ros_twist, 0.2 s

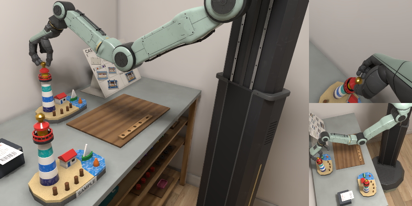R 489 -655 276, -1 -1 -100, 63 -78 0, 28, tips 19 32 148, 31 80 150, 8 80 150, -13 48 78. Base. Camera 692 549 634, -51 -74 -43, -84 54 6

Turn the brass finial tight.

twist: {linear: {x: 0.000, y: -0.006, z: 0.000}, angular: {x: -0.02, y: 0.00, z: 1.40}}
gripper: {position: 0.028}
thumb: {thumb_x: 0.000, thumb_y: 0.000, thumb_z: 0.000}
index: {index_x: 0.000, index_y: 0.000, index_z: 0.000}
middle: {middle_x: 0.000, middle_y: 0.000, middle_z: 0.000}
ring: {ring_x: 0.000, ring_y: 0.000, ring_z: 0.000}
cmd_vel: {linear: {x: 0.000, y: 0.000}, angular: {z: 0.00}}
